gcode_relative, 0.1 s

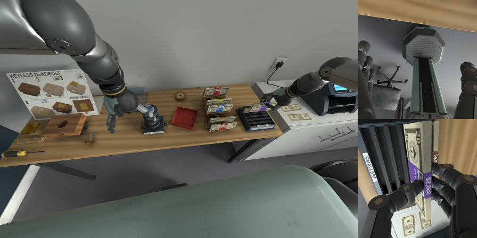R 495 -609 152, 33 -3 -94, 94 -6 33, 5, tips 0 1 139, 23 23 149, 0 23 149, -23 23 149. L 396 106 313, 0 0 -100, 0 -100 0, 126, tips 0 76 145, 23 -74 147, 0 -74 147, -23 -74 147. Base. Camera 125 -16 677, 57 -10 -82, -18 -98 0

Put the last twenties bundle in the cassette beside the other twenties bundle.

T1 G91 G1 X0.0 Y0.2 Z-3.2 A0.0 B0.0 C0.0 S0.0
